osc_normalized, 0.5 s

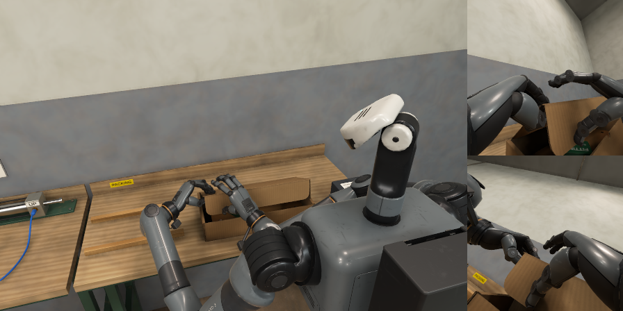R 502 244 1030, 85 45 -27, 24 12 96, 96, tips 19 -15 119, 28 100 125, 6 100 125, -17 100 121. L 532 274 1023, 20 -89 -42, -60 22 -77, 2, tips 15 -34 123, 24 -52 123, 6 -53 121, -13 -54 120. Base. Camera -367 384 1688, 85 -19 -50, -24 -97 -5

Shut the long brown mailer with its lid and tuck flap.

[-0.024, 0.003, -0.101, 0.000, 0.000, 0.000, -0.76, -0.019, 0.004, -0.001, 0.000, 0.000, 0.000, 0.000, 0.000, 0.000, 0.000, 0.000, 0.000, -0.060, 0.001, -0.130, 0.118, -0.164, -0.083, 1.00, 0.007, -0.002, 0.003, 0.000, 0.000, 0.000, 0.000, 0.000, 0.000, 0.000, -0.009, 0.001, 0.000, 0.000, 0.000]
